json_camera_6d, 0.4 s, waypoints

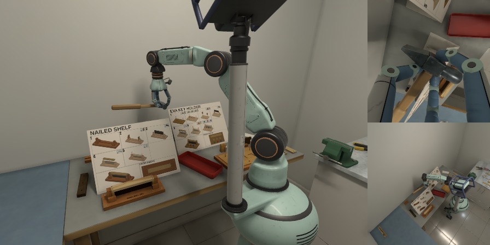R -133 -94 1102, 2 92 40, 35 36 -86, 26, tips 0 -16 144, 34 2 146, -2 13 141. Base. Camera 634, 0 -94 -35
{"arm": {"position": [-0.133, -0.094, 1.102], "rotation": [0.937, -0.159, 0.311, 0.349, 0.364, -0.864], "gripper": 0.026, "thumb": [0.000, -0.016, 0.144], "index": [0.034, 0.002, 0.146], "middle": [-0.002, 0.013, 0.141]}, "base": [0.000, 0.000, 0.000]}

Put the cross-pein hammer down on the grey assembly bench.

{"arm": {"position": [-0.132, -0.096, 1.099], "rotation": [0.937, -0.158, 0.312, 0.349, 0.366, -0.863], "gripper": 0.011, "thumb": [0.000, 0.008, 0.129], "index": [-0.016, -0.008, 0.116], "middle": [0.019, -0.013, 0.114]}, "base": [0.021, 0.000, -0.002]}
